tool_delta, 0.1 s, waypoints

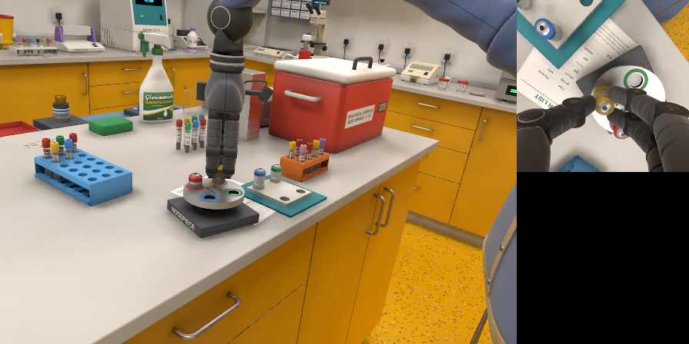R -43 289 769, 1 100 1, 8 1 -100, 12, tips 0 -19 176, 15 15 177, -15 16 178. Base. Camera 380, 4 36 93, 99 -10 0

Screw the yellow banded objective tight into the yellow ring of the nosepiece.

R501503502500500571489t500515495i500491496m500490496 B499500500
